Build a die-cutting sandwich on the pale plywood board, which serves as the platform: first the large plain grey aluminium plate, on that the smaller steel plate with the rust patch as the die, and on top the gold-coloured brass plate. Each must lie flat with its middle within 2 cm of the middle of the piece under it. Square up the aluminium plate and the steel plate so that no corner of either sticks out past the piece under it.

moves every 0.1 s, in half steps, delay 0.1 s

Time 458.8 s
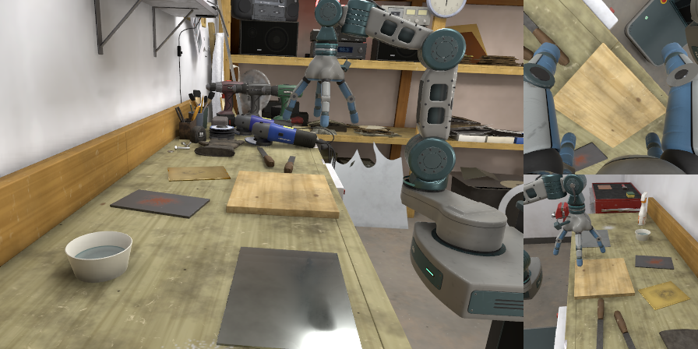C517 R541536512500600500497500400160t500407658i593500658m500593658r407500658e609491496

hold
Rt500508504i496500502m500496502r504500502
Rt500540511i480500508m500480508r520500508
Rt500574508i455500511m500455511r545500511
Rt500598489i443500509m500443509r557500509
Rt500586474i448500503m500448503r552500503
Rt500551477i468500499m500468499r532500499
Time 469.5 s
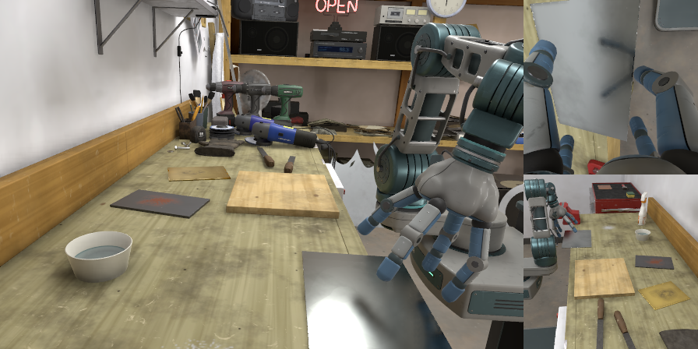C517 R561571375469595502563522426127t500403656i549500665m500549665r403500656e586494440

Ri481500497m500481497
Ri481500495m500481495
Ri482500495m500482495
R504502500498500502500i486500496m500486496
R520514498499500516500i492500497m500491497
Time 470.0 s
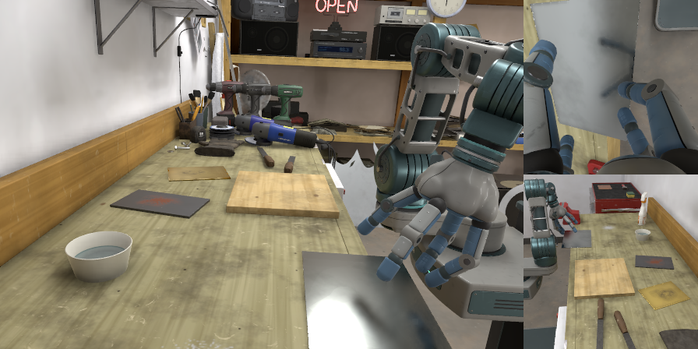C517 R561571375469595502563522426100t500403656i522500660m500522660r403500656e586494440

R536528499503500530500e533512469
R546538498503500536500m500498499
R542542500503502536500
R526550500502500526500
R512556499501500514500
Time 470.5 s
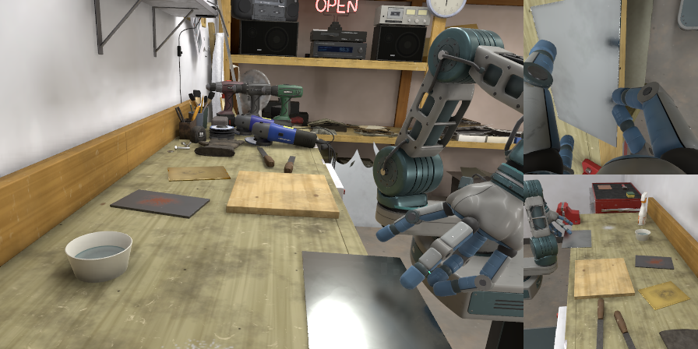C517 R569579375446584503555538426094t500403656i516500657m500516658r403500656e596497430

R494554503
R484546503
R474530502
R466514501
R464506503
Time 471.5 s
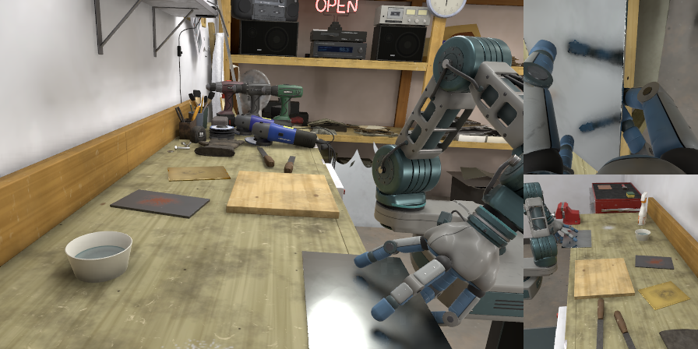C517 R558590376443582504554541426094t500403656i516500657m500516658r403500656e593499429

R498476500
R496468500
R494464501i499500500
R496462500
R496462500i498500500m500499499
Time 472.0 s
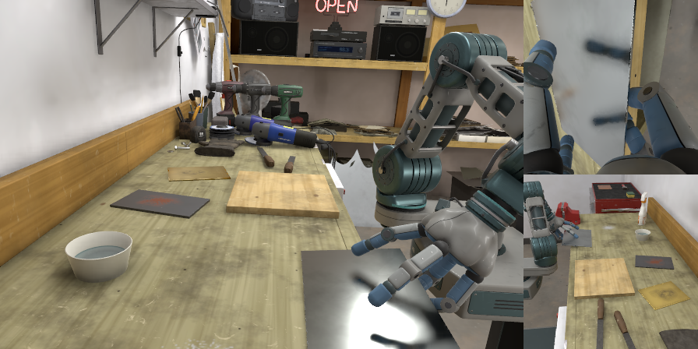C517 R557583376443582503554540426094t500403656i516500658m500516658r403500656e592497431

R494464501
R496478500i498500500m500498499
hold
hold
hold
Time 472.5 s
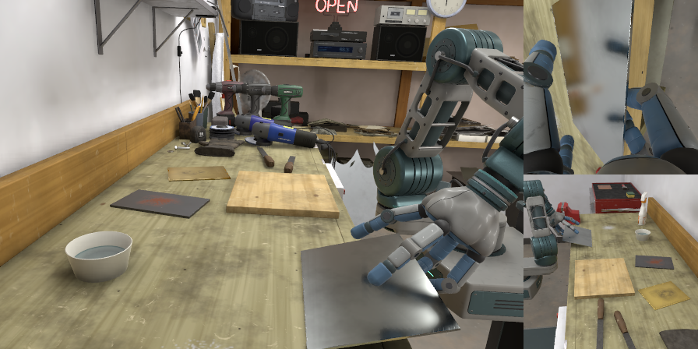C517 R556577376443582504554540426093t500403656i515500658m500515657r403500656e592496432

Rt500508501i501500499m500501501r503500500
Rt500523506i501500498m500502501r518500506
Rt500534508i502500498m500502502r519500507
Rt500534505r519500506
Rt500535501i500500499r520500504
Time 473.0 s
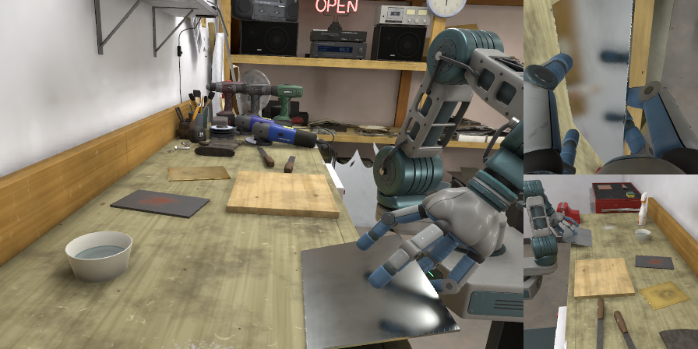C517 R556577376443582504554541426064t500435663i517500656m500518659r420500662e592496432

Rt500533497i498500500m500498498r520500503
Rt500528497i496500501m500496497r520500502
Rt500524496i492500500m500495496r520500501
Rt500523495m500494496r520500500
Rt500524493i492500499m500493496r520500499
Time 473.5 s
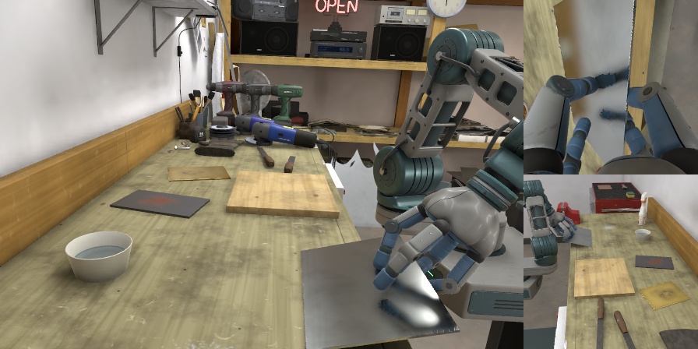C517 R556577376442581504553542426032t500466662i517500659m500517657r448500665e592496431

hold
Ri498500497m500498501r519500497
Ri500500498r519500496
R498498498i502500498m500496501r519500495
R496490498i498500497m500493499r518500494
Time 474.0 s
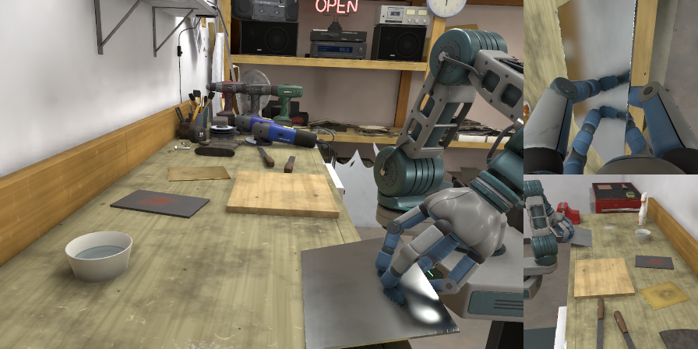C517 R556576376440580505552543426030t500471661i521500659m500520660r469500662e592497431

R494482499i493500496m500488497r518500494
R492480501i487500494m500484493r518500493
R490480501
R490478501497500494500
R488474501
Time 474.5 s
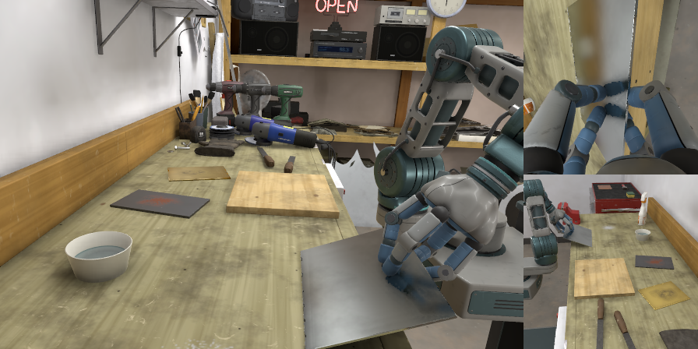C517 R553570376441581503553542426014t500481658i515500656m500514658r480500659e591495432

R486472501
R484470501t500510496i501500503m500503500r517500492
R484468501t500512494i500500502m500506499r517500491
R486474501t500513494i500500502m500508500r517500491
Rt500512494i499500501m500506499r516500490
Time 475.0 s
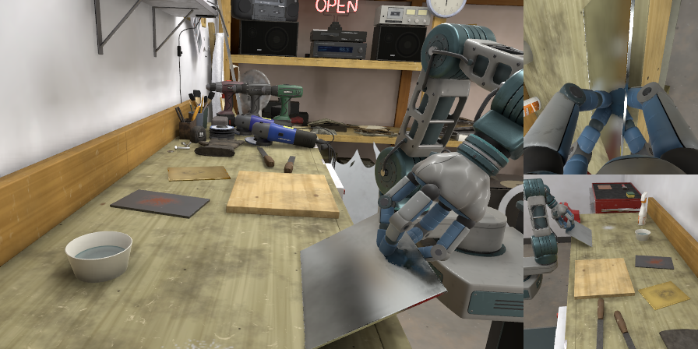C517 R550564376443582503554540426010t500490654i517500659m500519658r490500655e589494434

Ri497500500m500502500r516500490
Rt500510495i495500498m500497500
Ri494500496m500495500
R500498500t500494503i494500498m500495500r499500503
R494492501t500499501i488500495m500493497r501500500
R488486501500500498500t500511494i471500483m500477486r518500489
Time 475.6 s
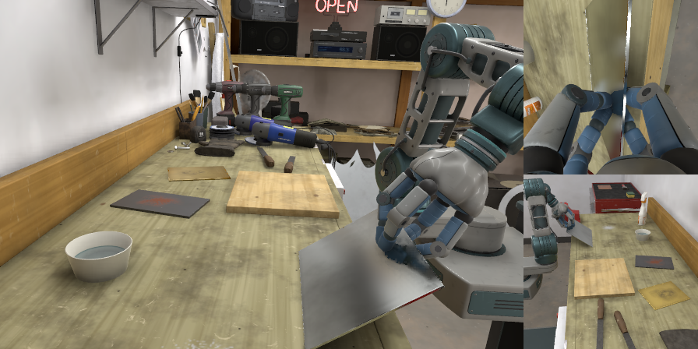C517 R550563376443582503554540426011t500489656i517500659m500518658r489500656e589494434

R486482501500500496500t500523484i458500468m500463472r533500473
R486482499500500496500t500526481i457500463m500462470r538500467
R482480500499500494500i458500464m500465471
R476476500499500492500t500524482m500466472
R468472503499500490500i459500465m500466473r536500469
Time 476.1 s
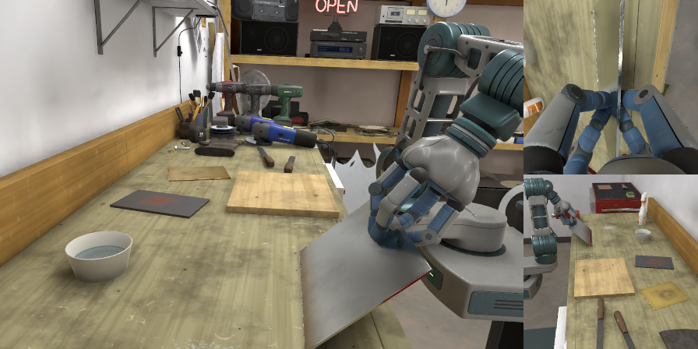C517 R545558376446584503555538426003t500490655i511500657m500512655r490500655e587493435

R462472504501500488500t500523483
R454468502501500484500
R448464503498500482500m499468475
R442458503498500480500
R438454508498500480500
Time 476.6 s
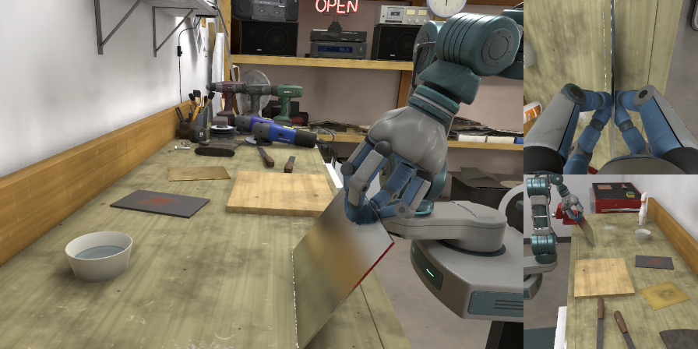C517 R534550377458591503560530426002t500490654i511500657m500512654r491500655e582493431

R436456524499500486500
R432464548
R430476567498500502500i460499466m499469476r536499469
R429490575498500502500i460499466m499469476r536499469
R433496579i460499466m499469476r536499469
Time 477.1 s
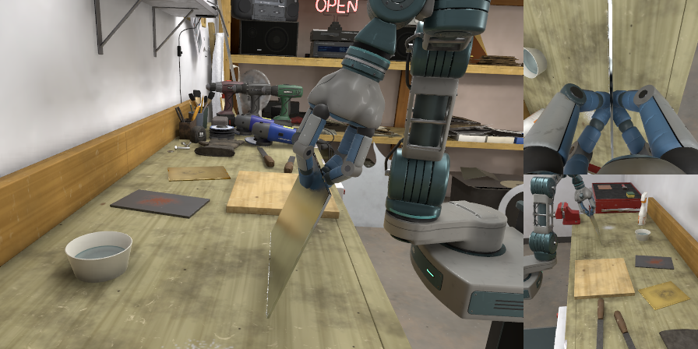C517 R517542387467594501563523426002t500490654i511500657m500512654r491500655e577493433

R437496582i460499465m498469476r536499468
R446490583498498502500i460499465m498469476r536499468
R450482587t499524483i460498465m498469476r536498468
R456478590t499524483i460498465m498469476r536498468
R460480592t499524483i460498466m498469477r536498468
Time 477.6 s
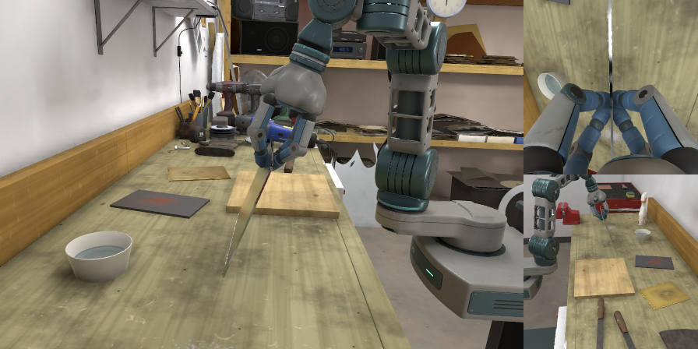C517 R502540409467594500563522426002t500490654i511500657m500512654r491500655e574493447

R465488596t499524483i460498466m498469477r536498468
R469494599t499524483i460498466m498470477r536498468
R477498599t499524483i460498466m498470477r536498468
R483496600t499524483i460498466m498470477r537498468
R491496601498498502500t499524483i460498466m498470478r537498468
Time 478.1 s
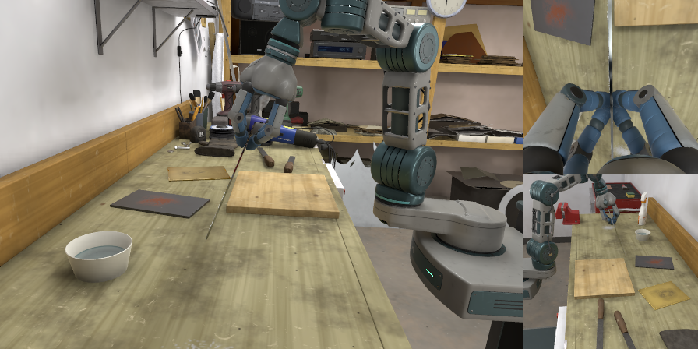C517 R494539434467594500563522426002t500490654i511500657m500512654r491500655e576492463

R496496603t499524483i460498466m497470478r537498468
R504496604500500502500t499524483i460498466m497470478r537498468e529498570
R507496602t499524483i460498466m497470478r537498467e530498563
R515496601500500502500t499524483i460498466m497470478r537498467e537498557
R519496601t499524483i460498466m497471478r537498467
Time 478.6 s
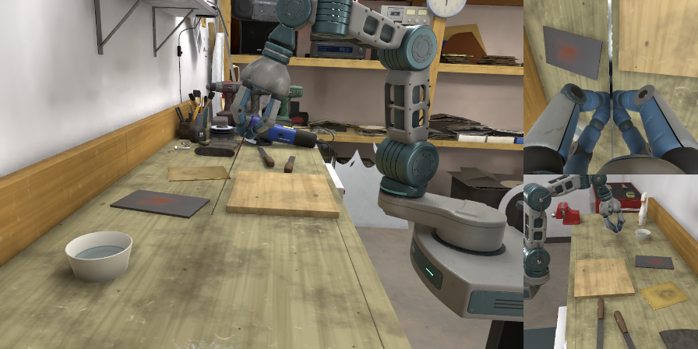C517 R494539461466594500564523426002t500490654i511500657m500512654r491500655e584491480

R527496598502498502500t499524483i460498466m497471479r537498467
R533496597t499524483i460497466m497471479r537498467
R539498595t499524483i461497466m497471479r537497467
R540500589t499524483i461497466m497471479r537497467
R527512556t499524482i461497466m497471479r537497466
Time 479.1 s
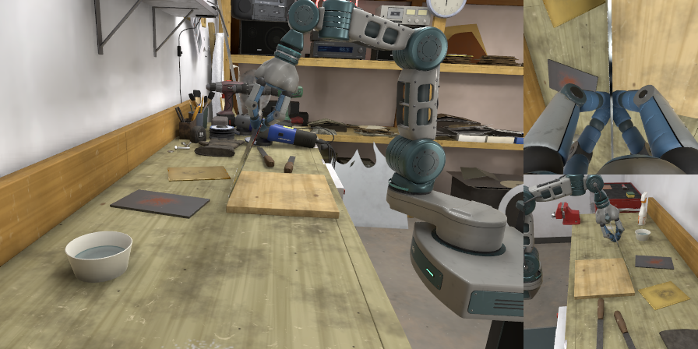C517 R501539487466594501564524427002t500490654i511500657m500512654r491500655e596491490

R512524519t499524482i461497466m497472479r537497466
R510528497502500502500t499524482i461497466m497472479r537497466
R522526498503500506500t499524482i461497466m497472479r537497466
R542520498501500510500t499524482i461497466m497472480r537497466
R554516499499500514500t499524482i461497466m496472480r537497466
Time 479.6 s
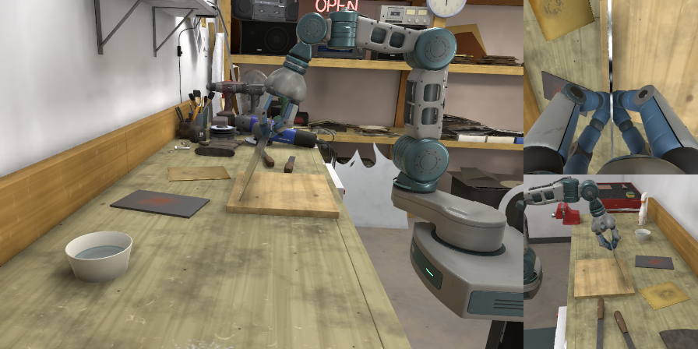C517 R507545491463593501564526427002t500490654i511500657m500512654r491500655e605491492

R562518498499500516500t499524482i461497466m496472480r537497466
R564526498499500516500t499524483i461497467m496472481r537497466
R562534498499500516500t499524483i461497467m496472481r537497466
R556538499501500514500t499524483i461497467m496472481r537497466
R550540497501500508500t499524483i461497467m496472480r537497466
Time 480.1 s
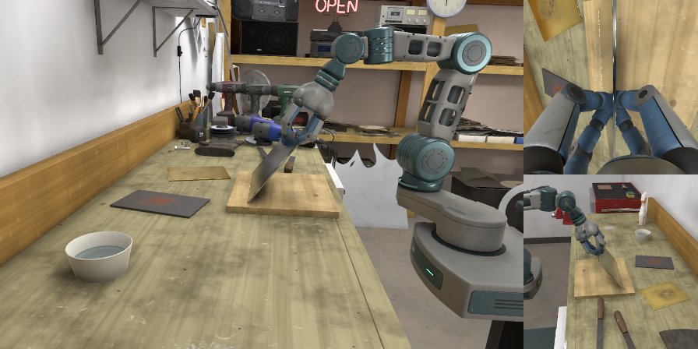C517 R522552491449586502558536427003t500490654i511500657m500512655r491500655e629494497

R542542498500500502500t499524482i460497466m496471479r537497466
R536544499t499524483i460497466m496471479r538497466e525502514
R534544499t499524483i459497465m496470478r538497466
R524532500t499524483i459497464m496469477r538497466
Rt499524483i458497464m496468476r538497466
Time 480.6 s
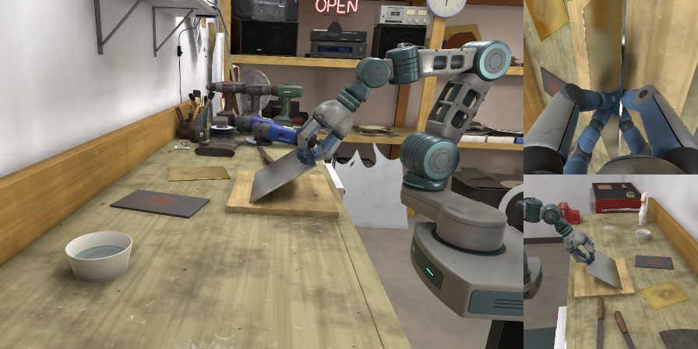C517 R530560490442581502555541427005t500490654i513500658m500515657r490500655e639497501

Rt499524483i458497464m496468476r538497466
R506514499t499524483i458497463m496468476r538497466
Rt499524483i458497463m496468476r538497466
R510514499t499524483i458497463m496468476r537497466
R516516499t499524483i458497463m496468476r537497466
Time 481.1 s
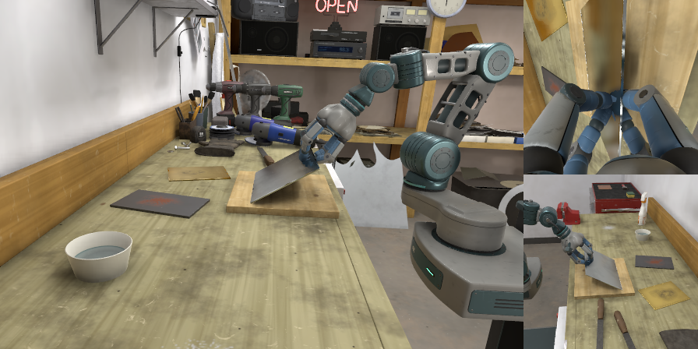C517 R531561490440580502554542427005t500490654i513500658m500515657r490500655e640497501

R518516498t499524483i458497463m496468476r537497466
Rt499524484i458497463m496468476r537497467
Rt499524484i458497463m496468476r537497467
Rt499524484i458497463m496468476r537497467
Rt499524484i458497463m496468476r537497467
R508516499t499518488i466497474m497475483r530497477
R512522499t500506496i487499493m499491495r511499493
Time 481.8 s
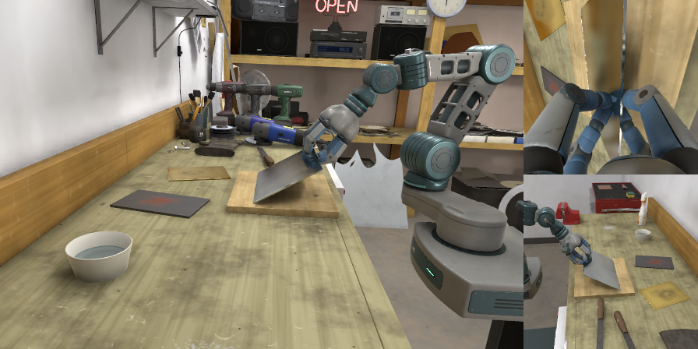C517 R533561490440580502554542427005t500490654i513500658m500515657r490500654e642498502

R518526498t500499500i501500500m500501500r499500500
R520528498t500497501i503500500m500503500r497500501
R518526498t500495500i503500499m500504499r495500500e486482497
R514524499t500480502i517500496m500514498r481500501
R512524499t500474502i519500495m500517498r475500502
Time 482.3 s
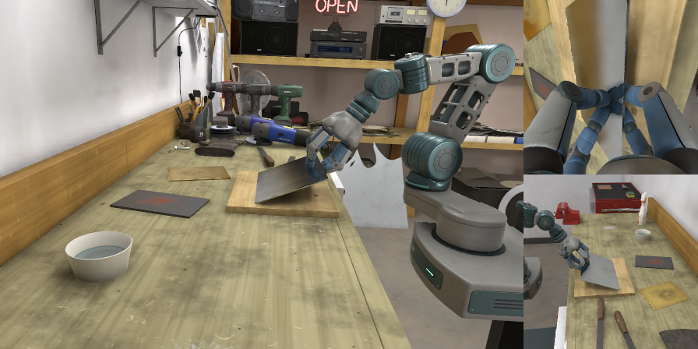C517 R537567490445583502557539427023t500482655i523500660m500524658r482500655e642497503

R508522499t500479503i519500495m500518498r477500502
R506520499t500493501i513500496m500513498r490500501e493488495
R506518499t500501501r499500501
R506518499t500503500i502500499
R506516499i498500500m500499500
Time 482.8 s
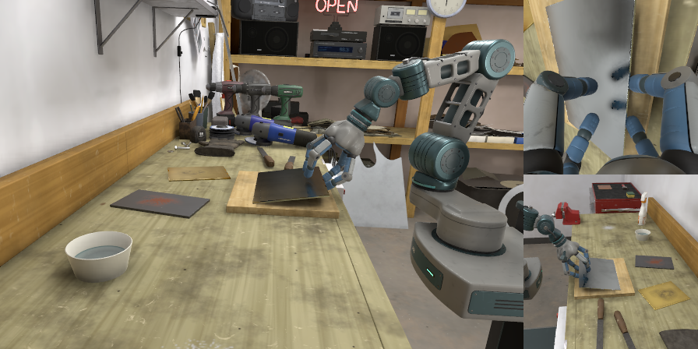C517 R539573490447585502558538427060t500464657i544500654m500544656r464500657e641495502

R510510499t500501500i495500501m500496501e504492498
R514504499i493500502m500493502r501500500
R514498499i493500503m500493502
R510480499m500494501
R508462501500500496500e518498496
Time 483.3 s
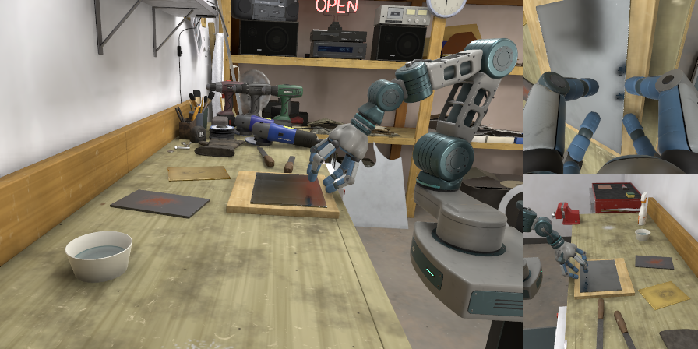C517 R542573490447585502558538427052t500465657i536500657m500537657r465500658e643495503

R498444500499500490500e499492488
R486438499499500484500e473490486
R474436500500500478500
R472440503500500476500
R482462502501500484500
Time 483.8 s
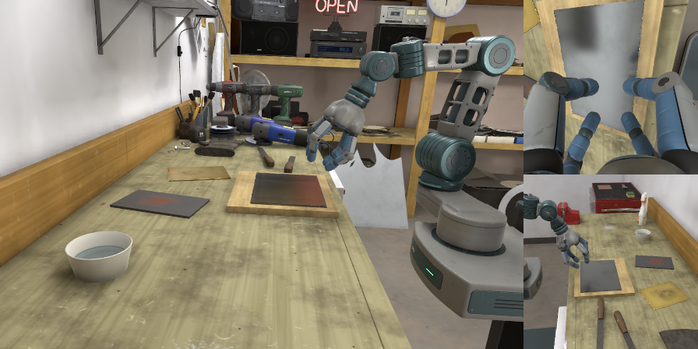C517 R539557490460592501562528427050t500465657i535500658m500535657r465500658e636492500

R492486501
R500498500500500498500
hold
hold
hold
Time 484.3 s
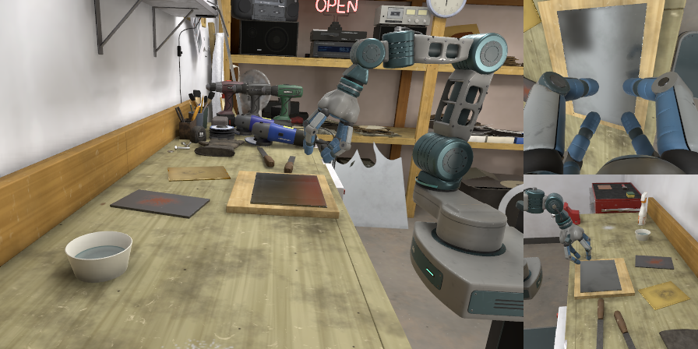C517 R538555490463593501563526427050t500465657i535500658m500535657r465500658e634492499

Rt500504501i499500501m500500501r500500501
Rt500517502i496500503m500496503r506500503
Rt500539497i499500509m500500509r501500509
Rt500556486i492500508m500492509r508500508
Rt500549481i492500506r507500506
Ri493500502r507500502
Ri495500501r505500501
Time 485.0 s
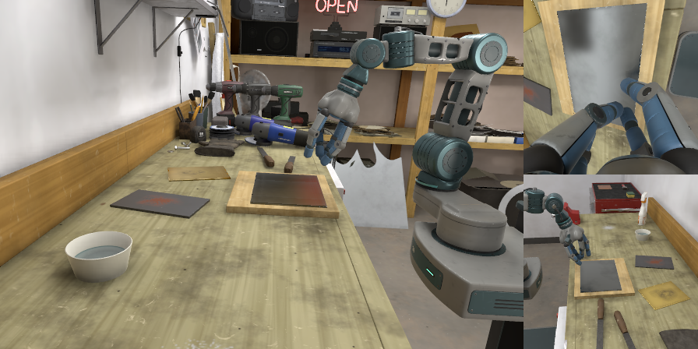C517 R538555490463593501563526427000t500521648i528500667m500532668r472500667e634492499

Rt500505496i497500499m500494499r503500499
Rt500500499i488500492m500486492r512500492
Rt500491505i494500479m500487477r506500479
Rt500485507i497500467m500488462r506500464
Rt500477511i502500464m500492464r498500467
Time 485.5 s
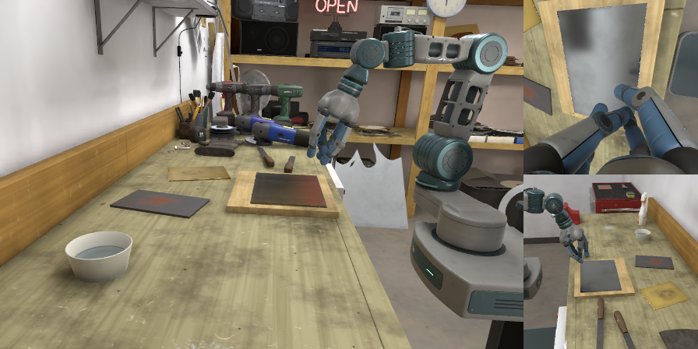C517 R538555490463593501563526427000t500520648i517500656m500529660r484500656e634492499

Rt500480509i504500475m500491470r495500478
Rt500490504m500495485r497500490
Rt500497501i502500494m500502496r495500497
Rm500501496r498500496
R481506488500498500500r499500496
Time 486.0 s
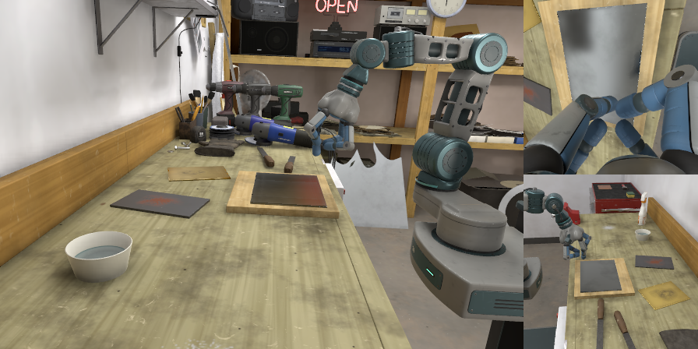C517 R538555490463593501563526427004t500499657i520500625m500522628r479500628e634492499

R447514467m500499497
R417520451500496498500
R411522446t500501500
R413522446500496498500m500499500
R413522446
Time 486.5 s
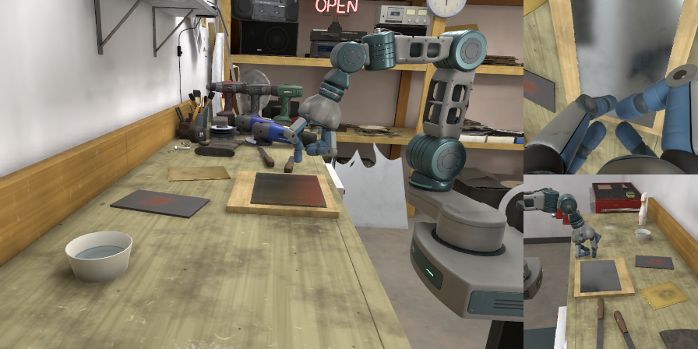C517 R522560480464593500565525429003t500500658i520500624m500521625r479500625e612491495

R411522446500496498500
R413522446
R413518446500496500500
R413510446502496500500
R411504446502496500500
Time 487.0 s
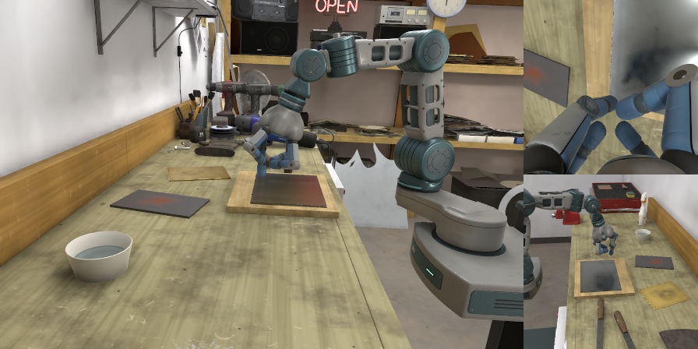C517 R499565466467594499568523431002t500500658i520500624m500521625r479500625e586494486

R411502446500496500500
R411500446500496500500
R411500446500496500500e409538454
R413512446500496500500
R417530451500496500500
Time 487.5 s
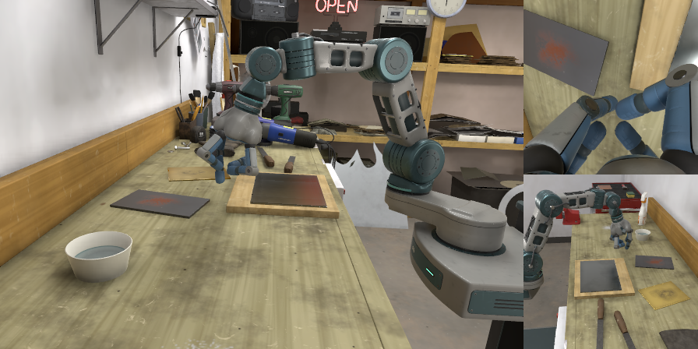C517 R475565452469595498571522434002t500500658i520500624m500521625r479500625e562502473

R419544451
R421552451500498500500
R440542463500498500500
R470522483
hold
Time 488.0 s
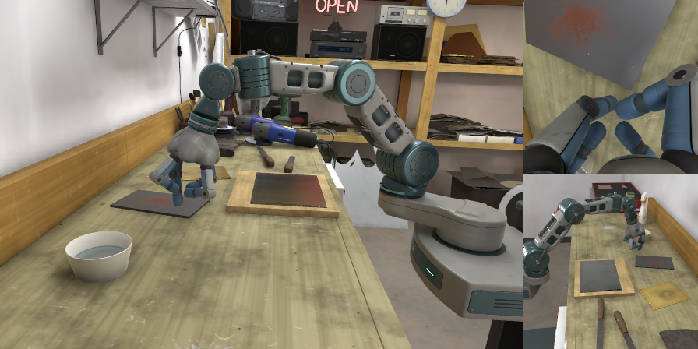C517 R457576440471596498574521436002t500500658i520500624m500521625r479500625e545512463

hold
hold
R510514499500500498500
R520528498500498496500
R516534499
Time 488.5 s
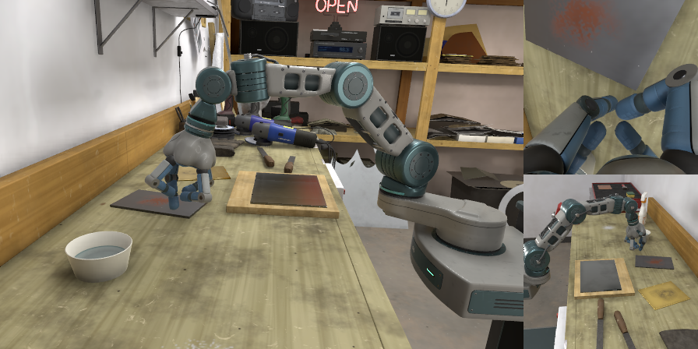C517 R458578441471596497574521435002t500500658i520500624m500521625r479500625e546512464

R506530499
R503518508500502500500
R503506512
R505504516500504498500
R506504522500504496500
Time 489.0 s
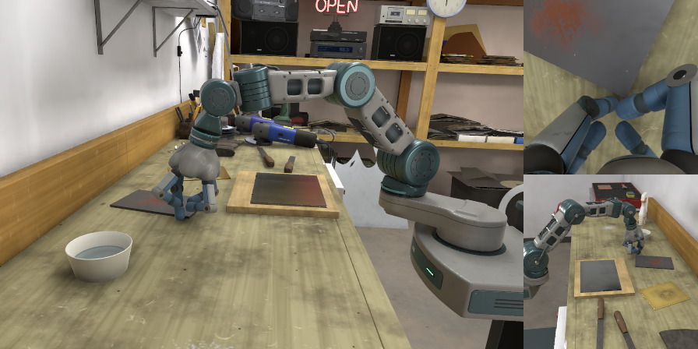C517 R460582442471596497574520435000t500501657i520500624m500521625r479500625e547512465

R511504533502506496500t500498501
R518504545501508494500
R523502554501508494500
R523502558499508494500t500496502
R519502554499510494500
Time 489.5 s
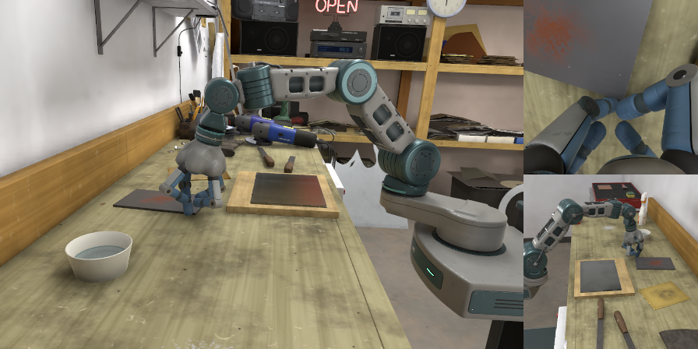C517 R464582452475597499570518431000t500502657i520500624m500521625r479500625e550510471

R515504549499510494500t500496502e508502525
R509504531t500496502
hold
hold
Rt500496502
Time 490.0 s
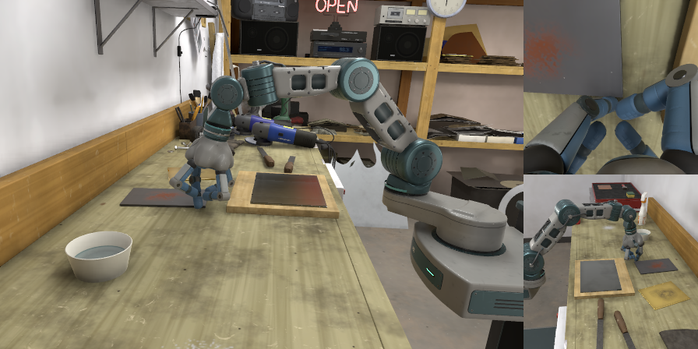C517 R466582458477597500568516428001t500501657i520500624m500521625r479500625e551510474

Rt500496502
R500496502
R500480500
R500466498t500496502
R499460492t500499500
